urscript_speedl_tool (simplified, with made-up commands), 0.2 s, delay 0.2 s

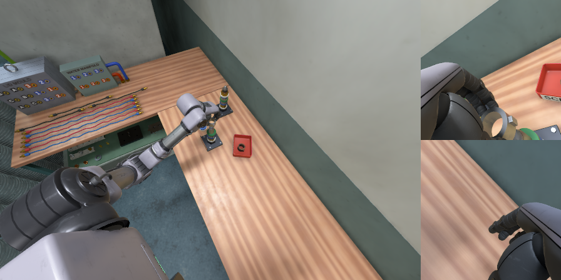R 374 777 -282, 0 100 0, 74 0 67, 96, tips 15 -12 123, 26 105 124, 5 106 125, -16 106 122, -40 102 103. L 7 651 453, 2 100 2, -74 3 -67, 35, tips 15 -21 124, 23 -71 125, 5 -70 125, -12 -43 55, -28 -40 51. Base. Head 48 62. Camera 879, 0 89 47, 100 0 0

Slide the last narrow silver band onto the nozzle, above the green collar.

right: speedl(in_tool([0.000, 0.000, 0.000, 0.00, 0.00, 0.00]), a=5)
right: rq_move(0)
right: set_thumb([0.000, 0.000, 0.000])
right: set_index([0.000, 0.000, 0.000])
right: set_middle([0.000, 0.000, 0.000])
right: set_ring([0.000, 0.000, 0.000])
right: set_little([0.000, 0.000, 0.000])
left: speedl(in_tool([0.002, 0.005, 0.095, 0.00, 0.00, 0.00]), a=5)
left: rq_move(202)
left: set_thumb([0.000, 0.000, 0.000])
left: set_index([0.000, 0.000, 0.000])
left: set_middle([0.000, 0.000, 0.000])
left: set_ring([0.000, 0.000, 0.000])
left: set_little([0.000, 0.000, 0.000])
set_base([0.000, 0.000, 0.00])
set_head([0.00, 0.00])
